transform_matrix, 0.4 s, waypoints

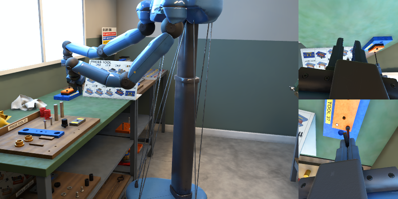R 557 -646 1006, 0 -1 -100, 99 -12 0, 5. L 526 -163 991, -15 -59 -79, 84 -50 21, 22. Base. Camera 655 1598 1376, -31 -92 -24, -95 31 2
right matrix: 0.119 0.993 0.001 0.557 0.993 -0.119 -0.008 -0.646 -0.008 0.002 -1.000 1.006; gripper: 0.005
left matrix: 0.523 0.838 -0.154 0.526 0.634 -0.503 -0.588 -0.163 -0.570 0.210 -0.794 0.991; gripper: 0.022
base: 0.000 0.000 0.000

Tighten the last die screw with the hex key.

right matrix: -0.341 0.940 0.003 0.556 0.940 0.341 -0.007 -0.647 -0.008 0.001 -1.000 1.003; gripper: 0.000
left matrix: 0.523 0.838 -0.153 0.526 0.634 -0.503 -0.587 -0.163 -0.569 0.210 -0.795 0.991
